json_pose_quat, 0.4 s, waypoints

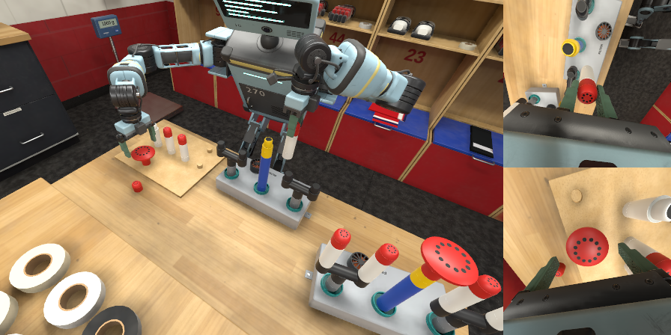R 583 -318 104, 0 0 -100, -99 11 0, 110. L 487 228 319, 0 -1 -100, -99 11 0, 31. Base. Camera 1063 332 705, -67 -26 -70, -42 90 7
{"right": {"position": [0.583, -0.318, 0.104], "rotation": [0.001, 0.666, -0.746, 0.003], "gripper": 0.110}, "left": {"position": [0.487, 0.228, 0.319], "rotation": [0.003, 0.667, -0.745, 0.003], "gripper": 0.031}, "base": [0.000, 0.000, 0.000]}

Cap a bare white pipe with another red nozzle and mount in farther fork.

{"left": {"position": [0.538, 0.313, 0.317], "rotation": [0.000, 0.667, -0.745, 0.002], "gripper": 0.000}}
